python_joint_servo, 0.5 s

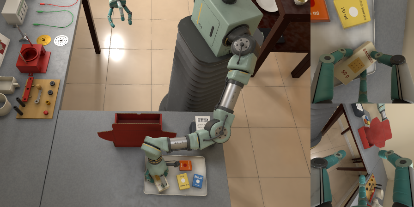R joints 29 66 -16 103 153 -92 24, 434 -279 274, 11 87 -47, 87 14 48, 89, tips 0 -53 147, 45 26 147, -45 26 147. L joints 50 44 -47 70 77 -121 -33, 544 505 43, -1 42 -91, -4 90 42, 53, tips 0 31 145, 33 -15 146, -33 -15 146. Torso joints 488. Base. Camera 697 699 1236, -21 -42 -88, -92 39 4
right.servo_j([0.500, 1.147, -0.276, 1.797, 2.668, -1.599, 0.420])
right.gripper.move(0.089)
right.move_thumb(0.000, -0.053, 0.147)
right.move_index(0.045, 0.026, 0.147)
right.move_middle(-0.045, 0.026, 0.147)
left.servo_j([0.872, 0.761, -0.822, 1.217, 1.346, -2.119, -0.576])
left.gripper.move(0.053)
left.move_thumb(0.000, 0.031, 0.145)
left.move_index(0.033, -0.015, 0.146)
left.move_middle(-0.033, -0.015, 0.146)
torso.move(0.488)
base.move(0.000, 0.000, 0.000)

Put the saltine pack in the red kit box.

right.servo_j([0.498, 1.147, -0.275, 1.798, 2.669, -1.599, 0.419])
right.move_thumb(0.000, -0.052, 0.147)
right.move_index(0.045, 0.027, 0.147)
right.move_middle(-0.045, 0.027, 0.147)
left.servo_j([0.701, 1.089, -0.733, 1.737, 1.652, -2.159, -0.434])
left.gripper.move(0.038)
left.move_index(0.022, -0.013, 0.144)
left.move_middle(-0.022, -0.013, 0.144)
